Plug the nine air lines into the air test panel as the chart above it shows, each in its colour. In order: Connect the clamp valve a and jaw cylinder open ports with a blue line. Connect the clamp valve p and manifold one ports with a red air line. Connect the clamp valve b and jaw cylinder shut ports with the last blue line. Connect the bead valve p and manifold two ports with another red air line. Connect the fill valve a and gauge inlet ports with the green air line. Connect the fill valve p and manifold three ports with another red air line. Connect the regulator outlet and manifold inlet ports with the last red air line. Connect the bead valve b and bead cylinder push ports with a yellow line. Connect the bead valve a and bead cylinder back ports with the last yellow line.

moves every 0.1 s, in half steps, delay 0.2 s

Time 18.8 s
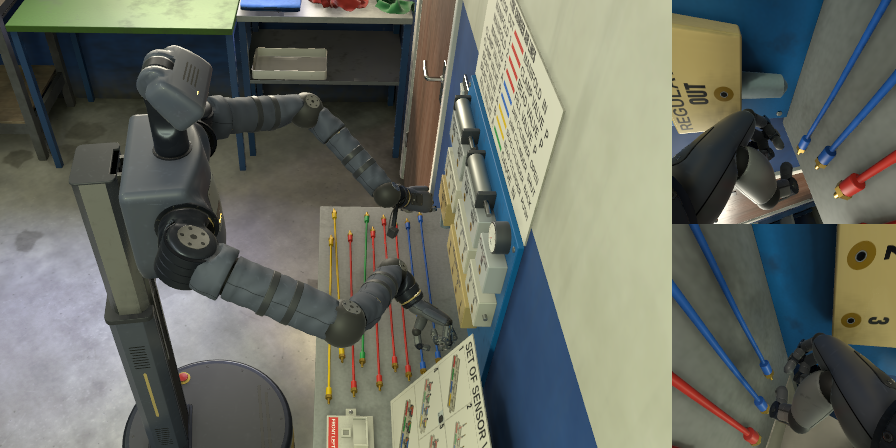C543 R565837494501574433600500502010t518530606i518565608m506544574r490540566l478539559e507765460 L564836622499574567400499499010t518470606i518435607m506456575r490460566l479461560e482755627

L500498500
R499500497
hold
hold
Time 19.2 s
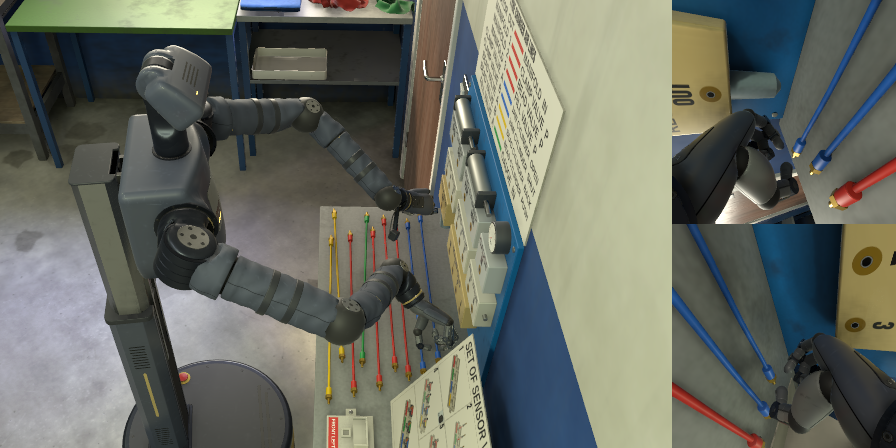C543 R565837494502574433600500502010t518530606i518565608m506544574r490540566l478539559e507766461 L564837623500574567400500500010t518471606i518435607m506456575r490460566l479461560e482756627

L502498501
R499500497
hold
L501500498
hold
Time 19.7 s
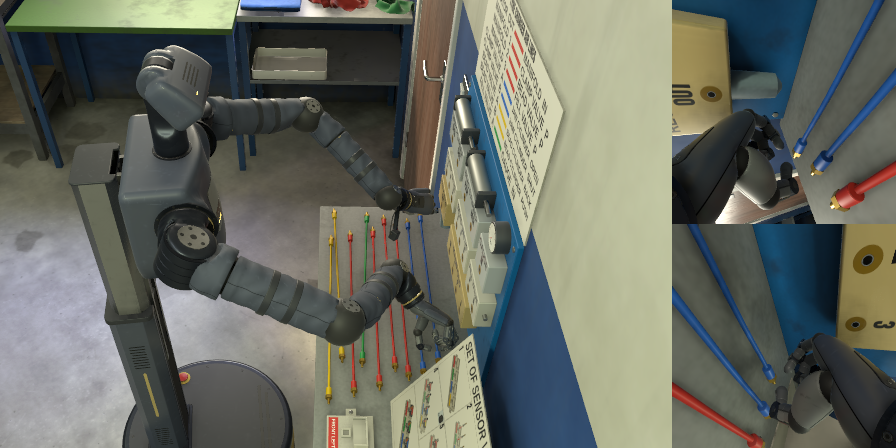C543 R565837494502574433600500502010t518530606i518565608m506544574r490540566l478539559e506766460 L565837623500575567400500500010t518471606i518435608m506456575r490460566l479461560e482756627

hold
R512508503499498502500 L505504498
R523516503 L512508497502500501500
R519526502 L515512496
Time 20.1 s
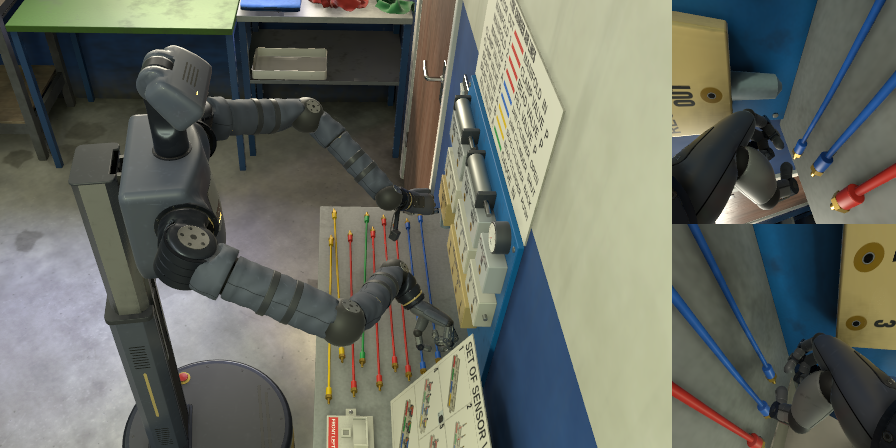C543 R565837494502574433600500502010t518530606i518565608m506544574r490540566l478539559e506766461 L565837623500575567400500500010t518471606i518435608m506456575r490460566l479461560e483756626

R508532501 L514514497
R506522501 L507522499
R510508502 L504526500
R513502499 L506520501
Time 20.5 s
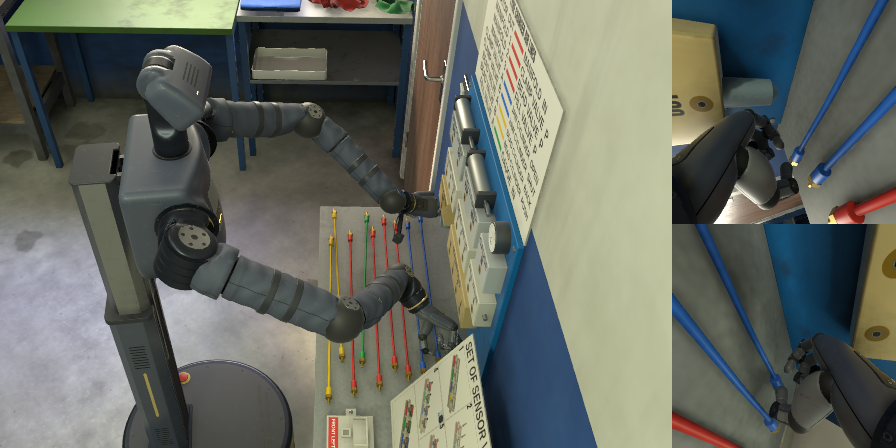C543 R569843494501574433600501503010t518529606i518565608m506544574r490540566l478539559e506769465 L568840622499574567400500500010t518471606i518435608m506456575r490460566l479461560e484759622

R513502499 L511510500
R506504501 L504506500
R496506500 L496508498
L493506501
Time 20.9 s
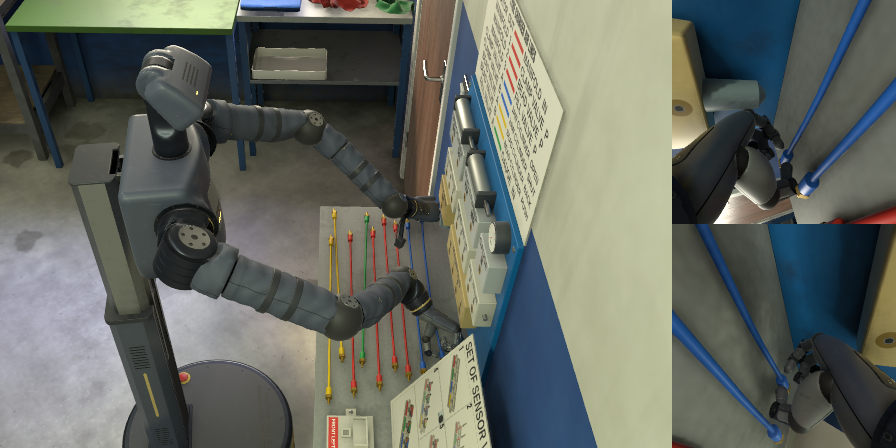C543 R571843495501574433600501503010t517529606i518565608m506544574r490540566l478539559e506769466 L569843622499574567400500500010t518471606i518435607m506456575r490460566l479461560e485762619

R496504500 L496504500
hold
Rt500504500i500496500 Lt500496500i500504500
Rt500505500
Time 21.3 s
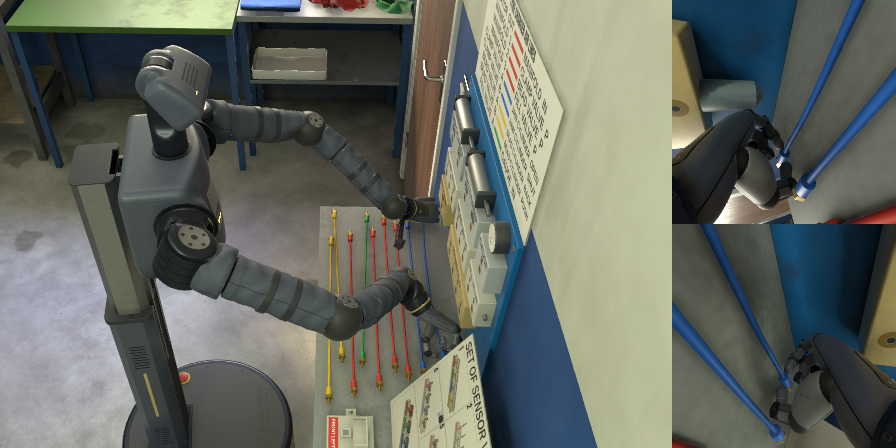C543 R571844495502574433600500503010t517530606i517565608m506544574r490540566l478539559e506770466 L569844622500574567400500500010t517470606i518435607m506456575r490460566l479461560e484762619

Ri500495500 Li500505500
Ri500495500 Lt500498500i500505500
Lt500498500
Rt500499500i500500501 Lt500499500i500500501
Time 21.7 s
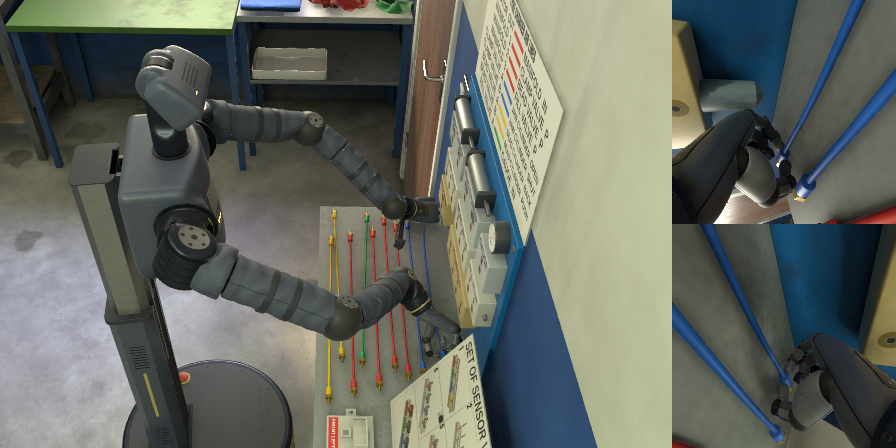C543 R571844495502574433600500503004t517534606i518562608m506544574r490540566l478539559e506770466 L569844622500574567400500500004t517467606i518439607m506456575r490460566l479461560e484762619

Rt501504497i501494497m500500499r500500498l500500499 Lt501496497i501506497m500500498r500500499l500500499
Rt502512493i503487493m500500497r500500497l501500497 Lt502488493i503513492m500500497r500500497l500500497
Rt503518489i504482488 Lt503483489i504518488m500500497l501500497
Rt502516490i503483489m500500497r500500497 Lm500500497r500500497
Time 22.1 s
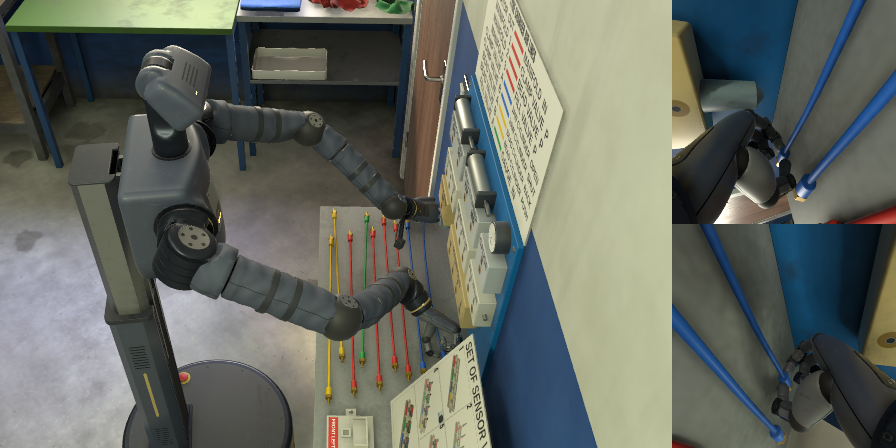C543 R571844495502574433600500503002t517535605i518560607m506544574r490540565l478539559e506770466 L569844622500574567400500500002t517465606i518440607m506456574r490460566l479461559e484762619

Rt502518490i503481489m500500497r500500497l501501497 Lt502482490i502519488m500500497r500500497l501499498
Rm500500497 Lm500500497l501499498
Rm500500497r500500497 Lm500500497r500500497l500500498
R498500499i504481488m500500497r500500497l500500498e503492497 L498502499i503519488m500500497r500500497l500500498
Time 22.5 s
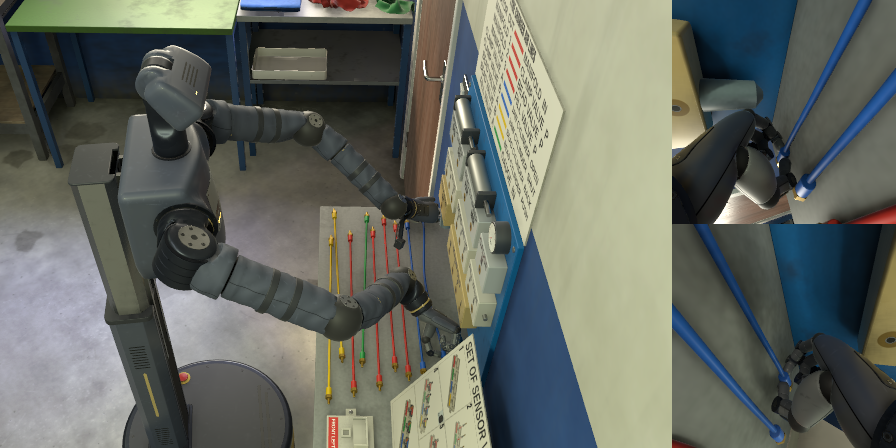C543 R571844495502574433600500503001t518535605i518560607m506544570r490540562l479539555e506770466 L569844622500574567400500500002t518465605i519440607m506456570r490460562l479460556e484762619

R491480501501496498500e506480481 L493482497498504499500e497478523
R485456504503492497500m500500497r500501497l500500498 L486456498496508498500m500500497r500499497l500499498e491458546
R484446513507486494500t502514491i503485490m500500497l500501498 L481436503494514493500e478448567
R482454521508480491500t501510494i502488493r500501498 L480432507491522492500
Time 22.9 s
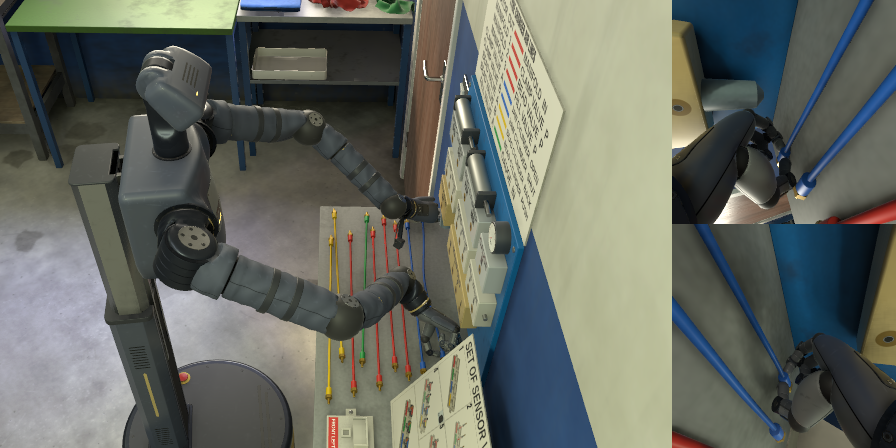C543 R570841495504575434600499505001t518535606i519560608m506544566r490540559l479540553e507766462 L568841622502575567400501502002t518465606i519441608m506456566r490460559l479460553e483758624

R485462529511472490500m500501498r500501498 L484432513488528488500i504519487m500499498r499499499l500499499
R489470536514468488500t500507496i502491495l500501499 L487434516486532487500
R491470546514468487500t500509495i502490494r499501499 L488432517486534487500
R491470557514468487500t500508496i501491495r499502500 L492430514486534487500r500499499l500499499e443458562
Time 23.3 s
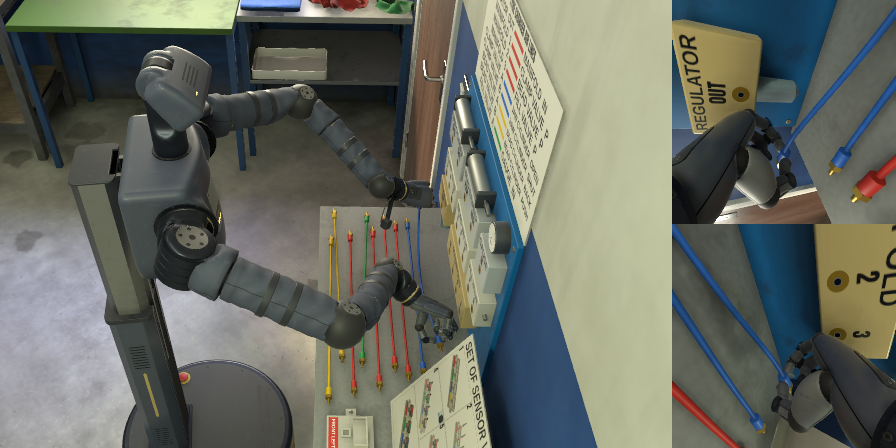C543 R567832500520578441597492522002t518535606i518559608m506544563r490541556l479541551e506762453 L565827623518578560402509518002t518465606i518441608m506456564r490459557l478459552e474748641

R494466569514468487500 L494430513486534487500
R497466577514468487500r500501500e505488504 L497430512486534487500
R498464584514466487500e508486512 L500428511484534487500
R500464591514466487500e509488519 L502428510484534487500
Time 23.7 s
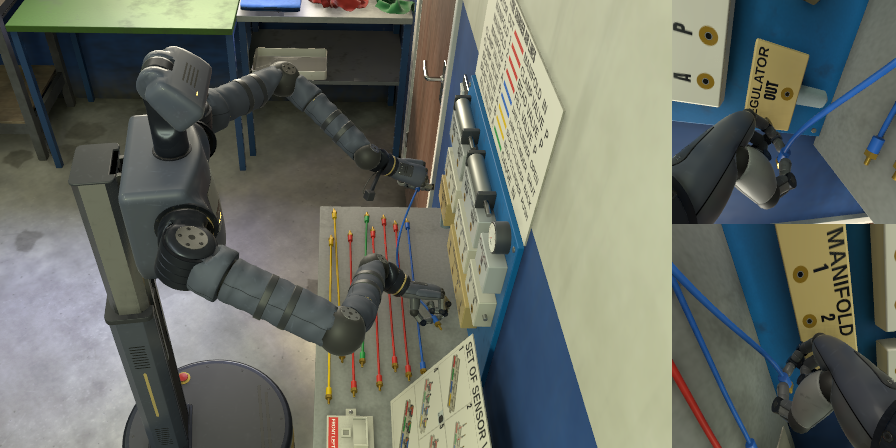C543 R566825514540581457588479542002t518535606i518559608m506545563r490543556l478542550e507760452 L564812625539581545411520541002t518465606i518441608m506455563r490458556l478458551e461740653

R500462596514466487500 L502432510486534487500
R502462597514468487500 L503432508486532487500
R502462597514468487500t501510495i502489493 L504432502486532487500
R501462598514466487500t501509496i502490494e508494532 L503434497484534487500
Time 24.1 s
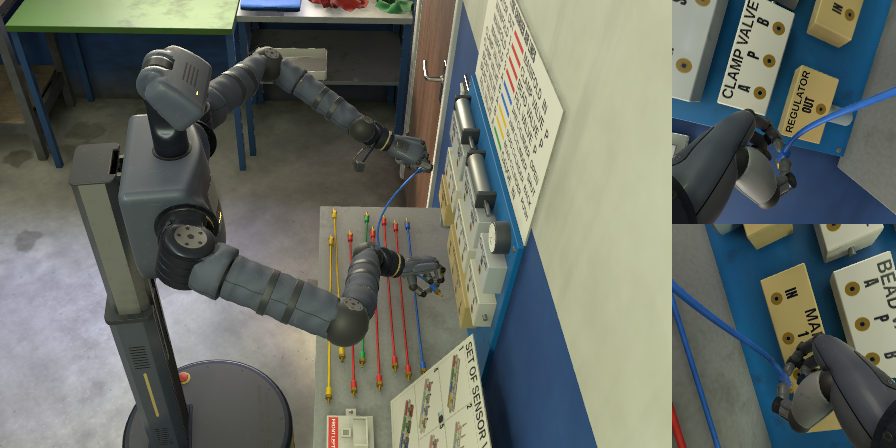C543 R567817534556580477573466560002t517535606i518559608m506545563r490543556l478542550e508758457 L565797627555580524426534558002t518465606i518441608m506455563r490458556l478458551e452734658

R503462599514466487500t501511495i502488493e508494536 L503438493486534487500
R503462599514466487500t502513493i503487491e506498537 L503442488486534487500
R502462597514466487500t502515492i504485490e503506538 L505446478486534487500
R502462597514468487500t502517490i504483488e501508542 L504450471484534487500
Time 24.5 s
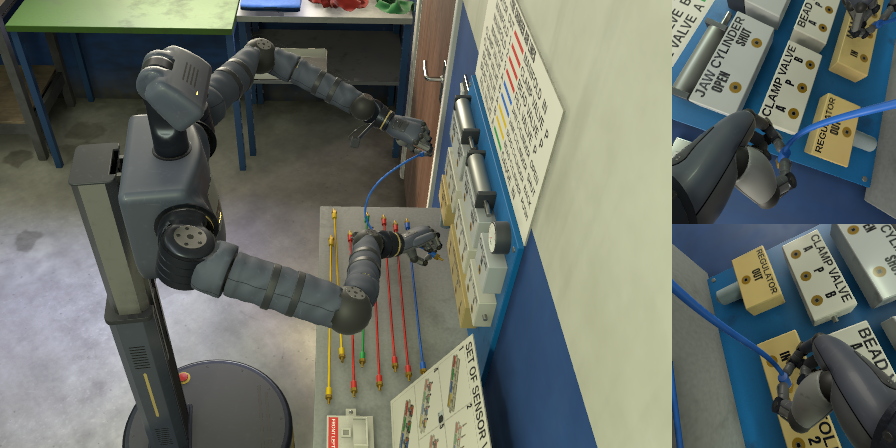C543 R567809557566575500553453571002t517535606i518559608m506545563r490543556l478542550e510758464 L566783625566575501446547570002t518465606i518441608m506455563r490458556l478458551e450730659

R505462596516468487500t502519489i504482487e500510546 L502454464484534487500
R504462597516466487500e496514549 L504456460487534486500
R504462597514466487500t502520488i504480487e492522553 L503456458487534486500
R502460597514466487500e486534557 L503458458486532487500
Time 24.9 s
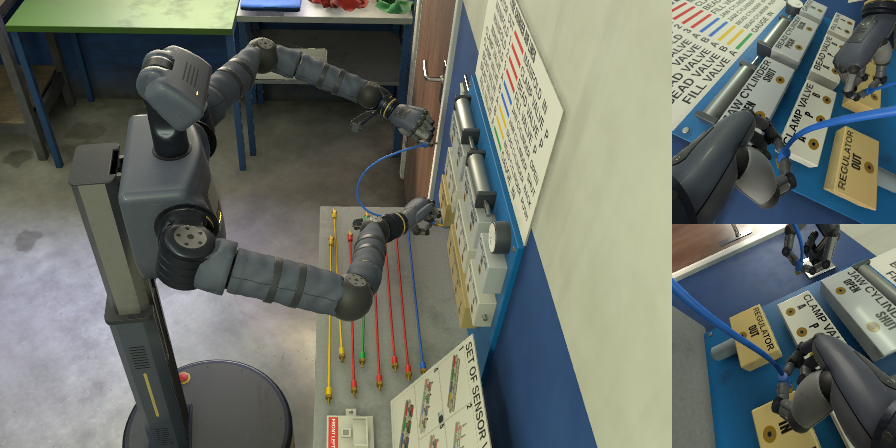C543 R568801579570567524530441575002t518535606i518559608m506545563r490543556l478542550e510759474 L567773617570567476470559575002t518465606i518441608m506455563r490458556l478458551e454731658

R500462591514470487500e478544562 L502460460486530487500
R498464584514472488500e467556566 L503464462487528490500
R500472565510480491500e464556563 L505474469491520492500
R501484542506488496500e465546550 L506484476495512496500t502483490i504518488r500499500
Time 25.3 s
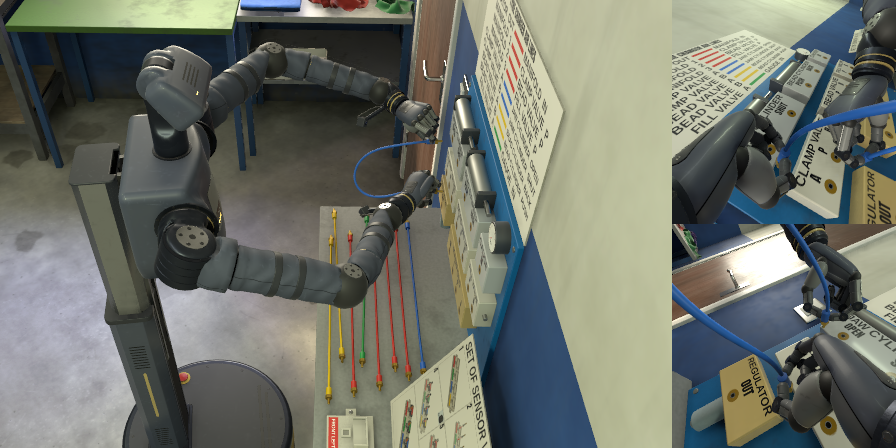C543 R568792600568557547506432573002t517535606i519559608m506545563r490543556l478542550e506767488 L567763608568557454493568573002t518465606i518441608m506455563r490458556l478458551e461733653

R502492520e478528530 L505490485499506497500t501485491i503516489m500500499
Re491512511 Lt501490495i502512493r500499499l500500499
Rt503518490i503482487 L501498498500500500500t501493496i502510494
R498496499501500498500t502514493i502486490m500501499r500501499l500501500
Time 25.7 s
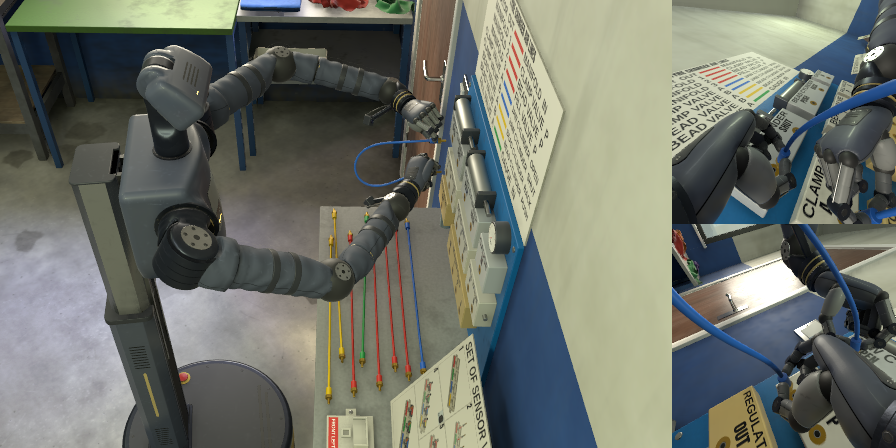C543 R568789608565553554499430571002t517535606i519559608m506545563r490543556l478542550e501773495 L568760603566553446502570571002t518465606i519441608m506455563r490457556l478458551e464733651

Rt502509496i502490493 Ll501500500
Ri501490493
hold
Rr500499500
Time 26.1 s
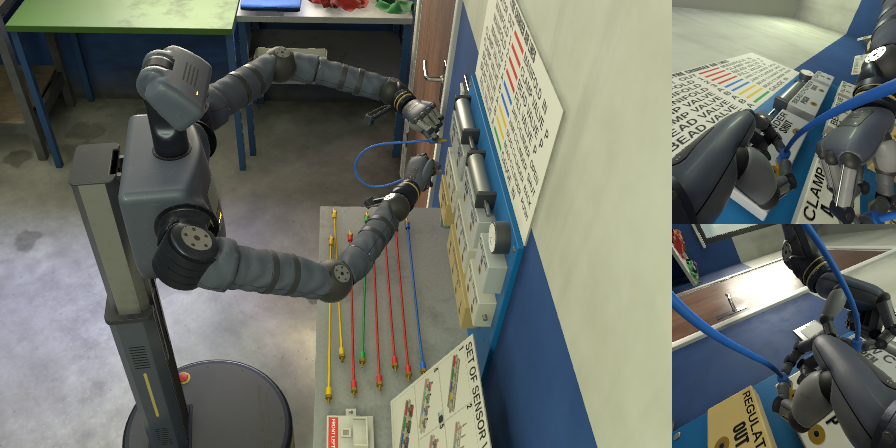C543 R568789608565553554498430571002t517535606i521559608m506546562r490544555l478542550e501774495 L568760603566553446501570571003t518466606i518442608m506455562r490457555l478458550e464733651

hold
R500498500
hold
hold
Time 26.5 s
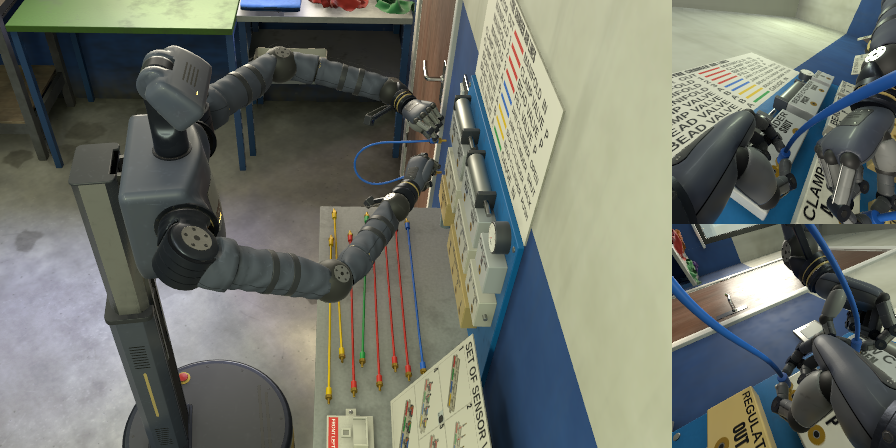C543 R568788608565553554498430571003t518535607i518559608m506546562r490543556l478543550e501774495 L568760603566553446501570571003t518466606i518442608m506455562r490457555l478458550e464733651

hold
hold
hold
hold
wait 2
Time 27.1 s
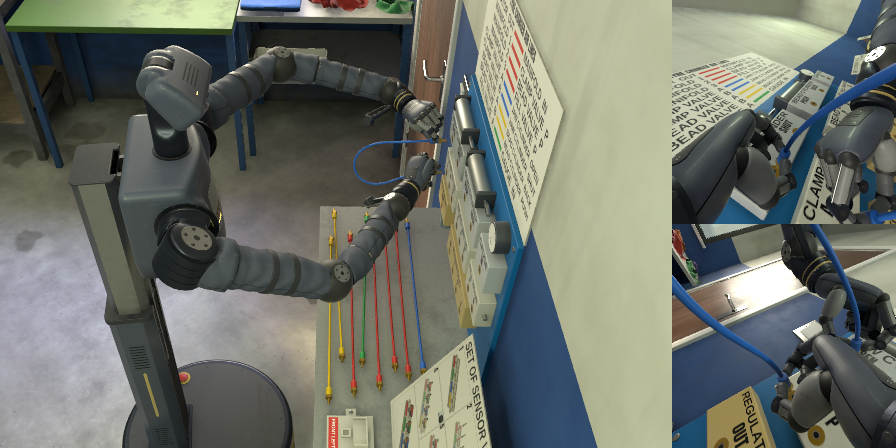C543 R568788608565553554498430571003t518535607i518559608m506546562r490543556l478543550e501773495 L568760603566553446501570571002t518466606i518442608m506455562r490457555l478458550e464733651

hold
hold
hold
hold
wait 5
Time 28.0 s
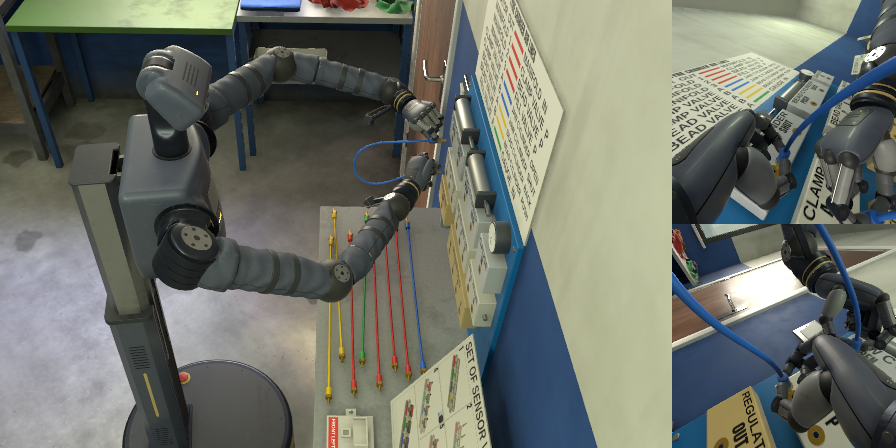C543 R568788608565553554498430571002t518535606i518559608m506546562r490543556l478543550e501773495 L568760603566553446501570571002t518466605i518442608m506455562r490457555l478458550e464733651

Lt500493498r500500501l500500501
hold
hold
hold
hold
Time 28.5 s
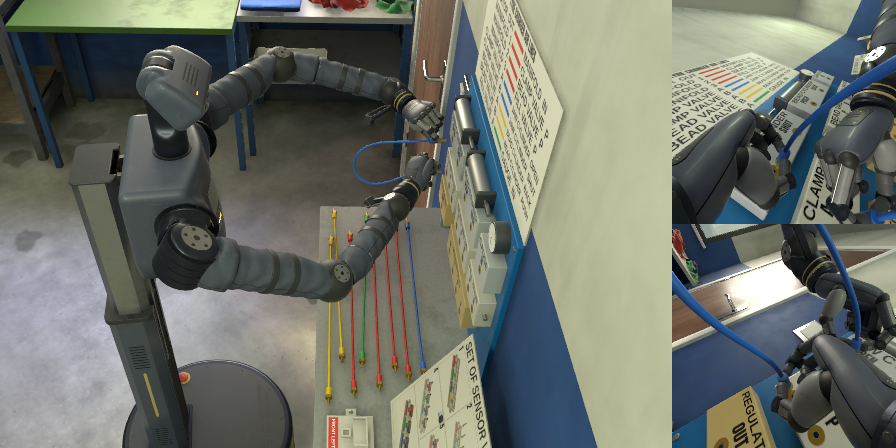C543 R568788608565553554498430571002t518535606i518559608m506546562r490543556l478543550e501773495 L568760603566553446501570571002t517466606i518442608m506455562r490457556l478458551e464733651

hold
hold
hold
hold
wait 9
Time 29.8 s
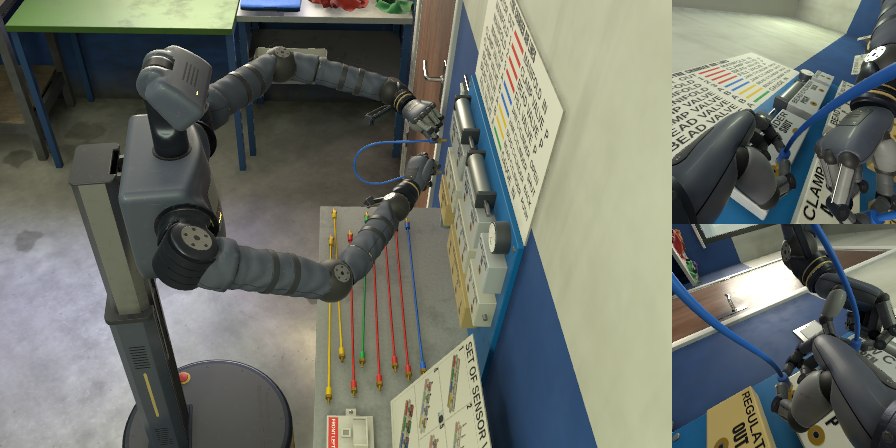C543 R568788608565553554498430571003t518534607i518559608m506546562r490543556l478543550e501773495 L568760603566553446501570571002t517466606i518442608m506455562r490457556l478458551e464733651

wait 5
Rt500509495i502490494m500499501
hold
hold
hold
hold
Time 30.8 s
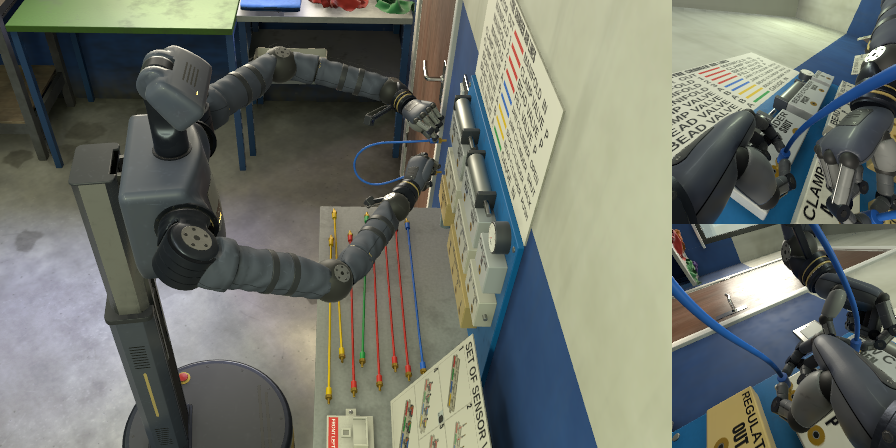C543 R568788608565553554498430571002t518534606i519559608m506545563r490543556l478543550e501773495 L568760603566553446501570571002t517466606i518442608m506455562r490457556l478458551e464733651

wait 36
Lt501493498i502510493
hold
hold
hold
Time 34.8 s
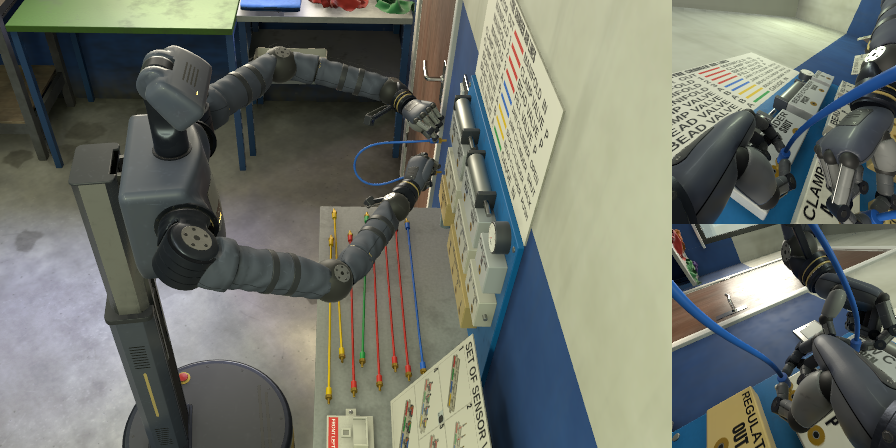C543 R568788608565553554498430571002t518534606i519559608m506545563r490543556l478543550e501773495 L568760603566553446501570571003t517466606i518442608m506455562r490457556l478458551e464733651

hold
hold
hold
hold
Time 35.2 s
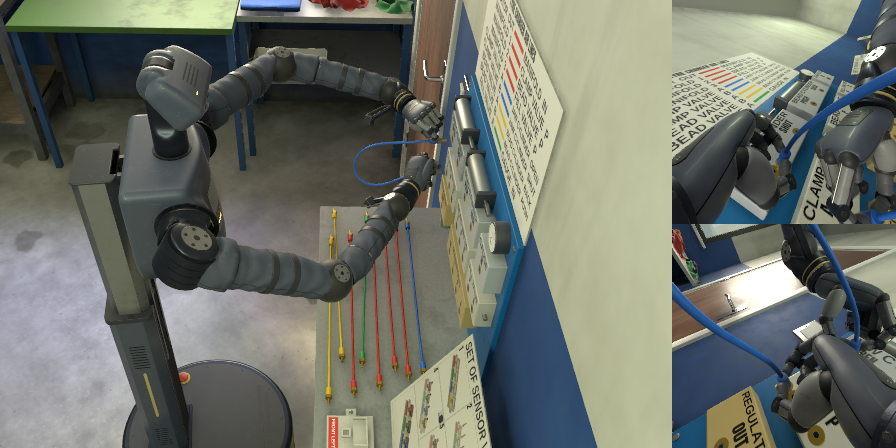C543 R568788608565553554498430571002t518534606i519559608m506545563r490543556l478543550e501773495 L568760603566553446501570571003t517467607i518442607m506455562r490457556l478458551e464733651

hold
hold
hold
hold
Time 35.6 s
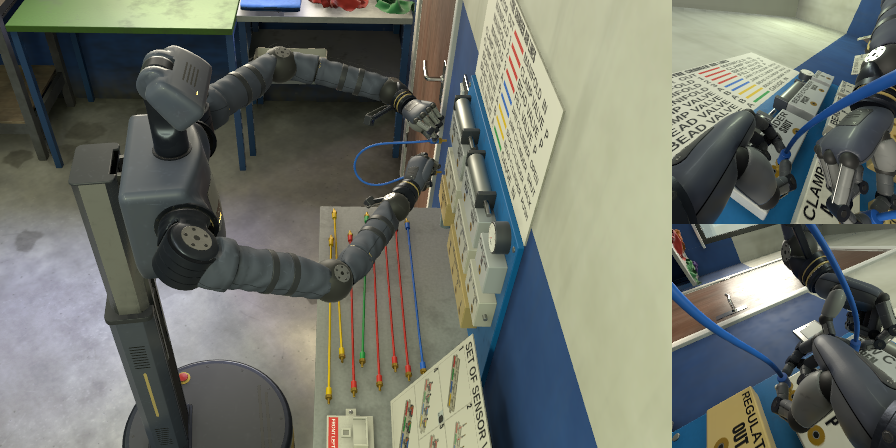C543 R568788608565553554498430571002t518534606i519559608m506545563r490543556l478543550e501773495 L568760603566553446501570571003t517467607i518442607m506455562r490457556l478458551e464733651

hold
Li502508494
hold
hold
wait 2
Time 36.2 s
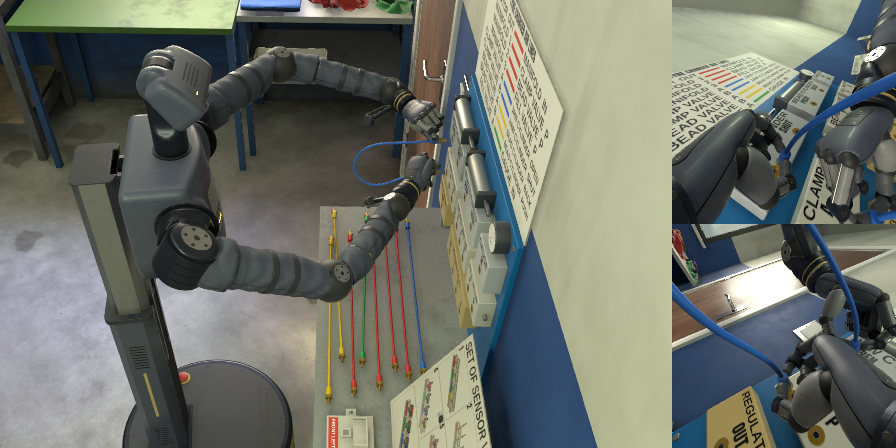C543 R568788608565553554498430571002t518534606i519559608m506545563r490543556l478543550e501773495 L568760603566553446501570571003t517467607i519442607m506455562r490457556l478458551e464733651

hold
Lt501491496i501508495
hold
hold
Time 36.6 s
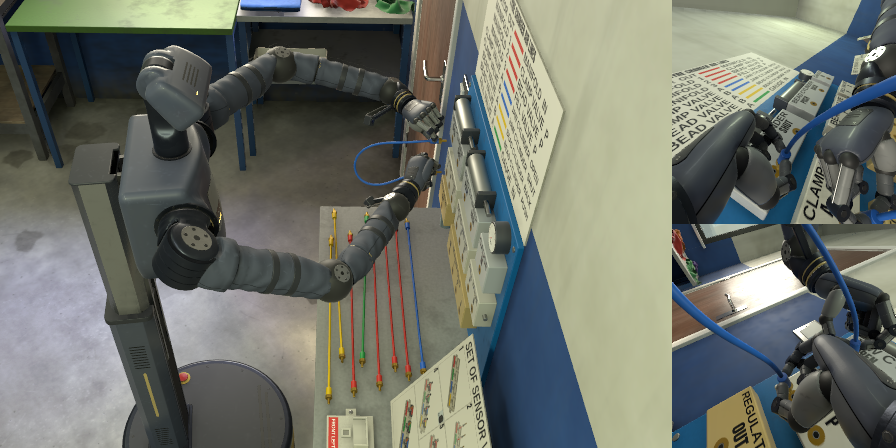C543 R568788608565553554498430571002t518534606i519559608m506545563r490543556l478543550e501773495 L568760603566553446501570571003t517467607i519442607m506455562r490457556l478458551e464733651

hold
hold
hold
hold
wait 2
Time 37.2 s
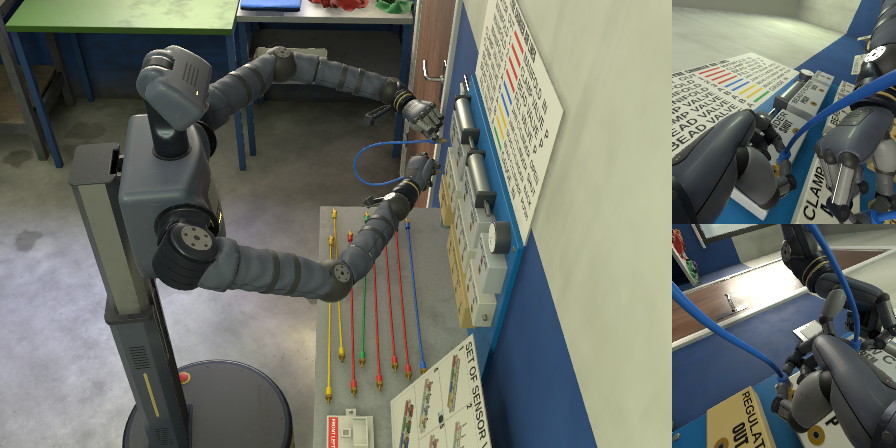C543 R568788608565553554498430571002t518534606i519559608m506545563r490543556l478543550e501773495 L568760603566553446501570571003t517467607i519442607m506455562r490457556l478458551e464733651

hold
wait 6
Lt502491496i502508496
hold
hold
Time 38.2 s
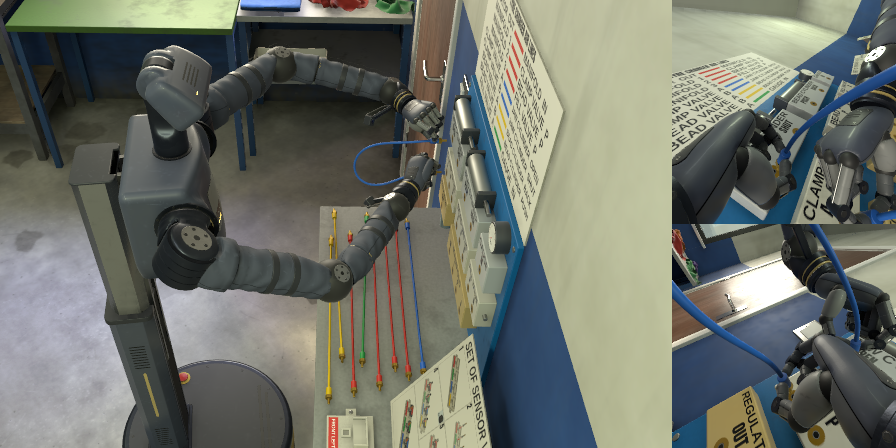C543 R568788608565553554498430571002t518534606i519559608m506545563r490543556l478543550e501773495 L568760603566553446501570571003t517467607i519442607m506455562r490457556l478458551e464733651

hold
hold
hold
hold
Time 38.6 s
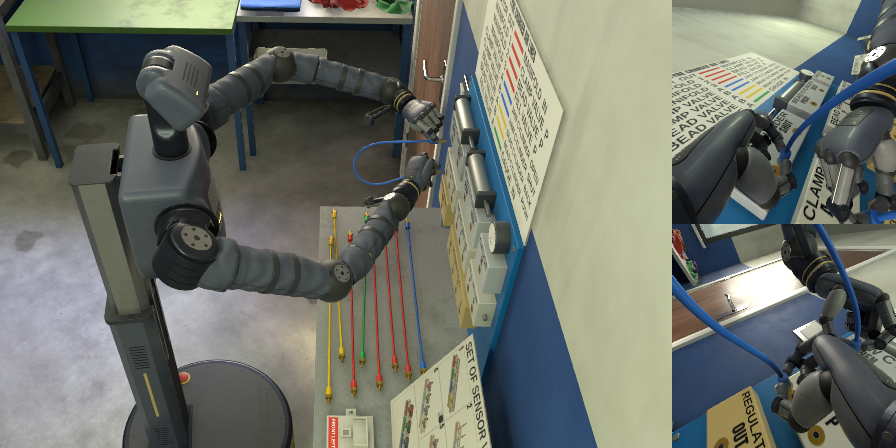C543 R568788608565553554498430571002t518534606i519559608m506545563r490543556l478543550e501773495 L568760603566553446501570571003t518466606i520442607m506455562r490457556l478458551e464733651

hold
hold
hold
hold
hold
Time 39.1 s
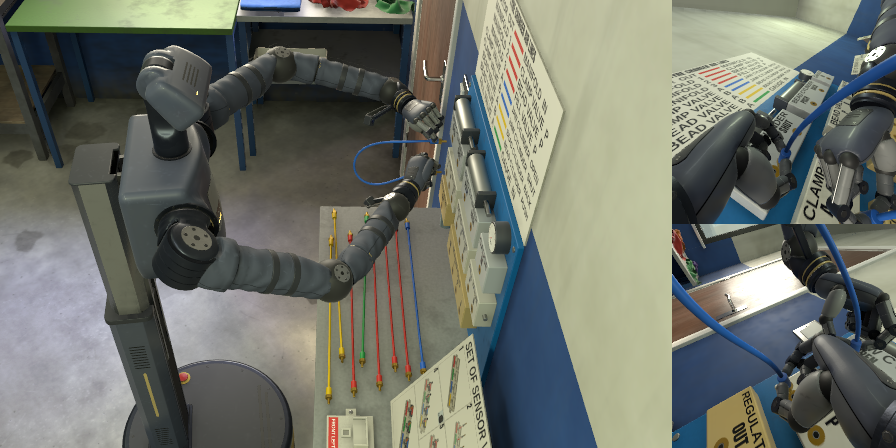C543 R568788608565553554498430571002t518534606i519559608m506545563r490543556l478543550e501773495 L568760603566553446501570571002t518466606i520442607m506455562r490457556l478458551e464733651

hold
hold
hold
hold
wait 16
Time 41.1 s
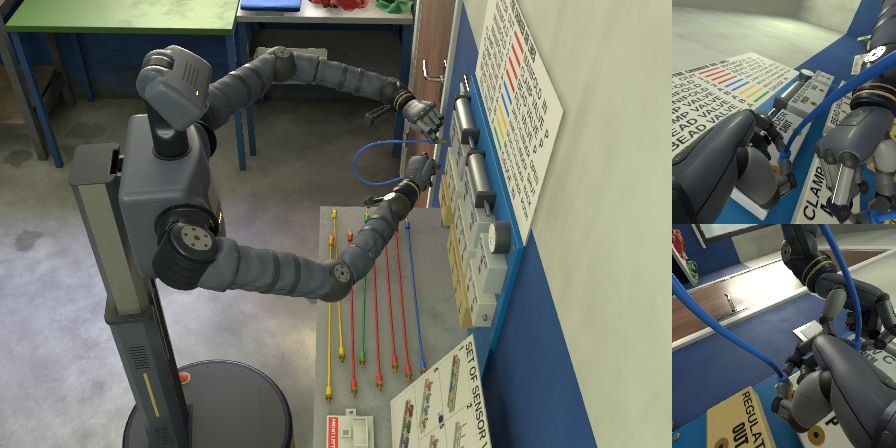C543 R568788608565553554498430571002t518534606i519559608m506545563r490543556l478543550e501773495 L568760603566553446501570571002t518466606i520442607m506455562r490457556l478458551e464733651

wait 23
Lt502491496i500507496
hold
hold
hold
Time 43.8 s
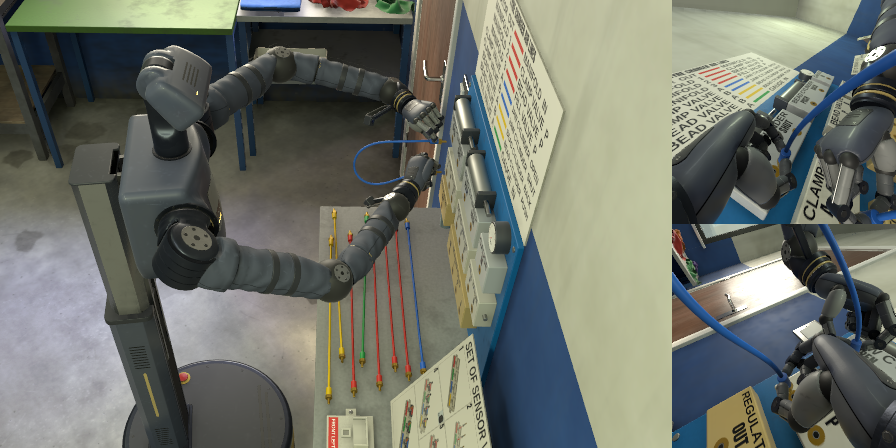C543 R568788608565553554498430571002t518534606i519559608m506545563r490543556l478543550e501773495 L568760603566553446501570571002t518466606i519442607m506455562r490457556l478458551e464733651

hold
hold
hold
hold
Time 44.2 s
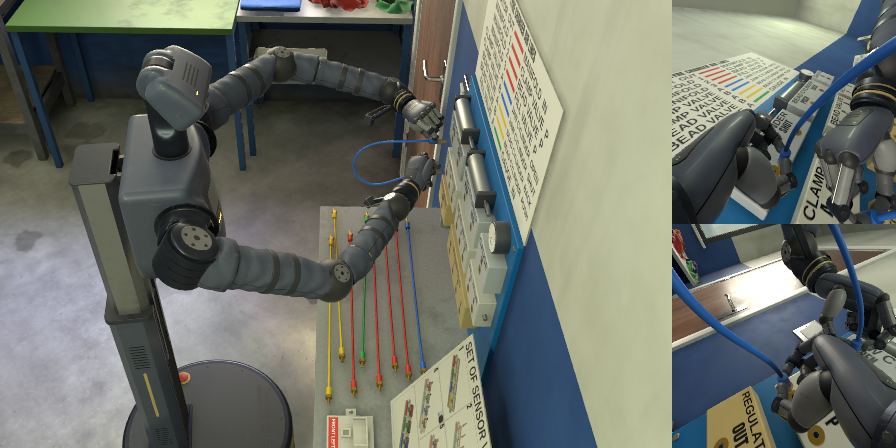C543 R568788608565553554498430571002t518534606i519559608m506545563r490543556l478543550e501773495 L568760603566553446501570571002t519466606i518442607m506455562r490457556l478458551e464733651

hold
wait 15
R503500499 L502496501499498497500
R505498498 L505494504498494495500
R505498498 L507494505499494493500t500492495
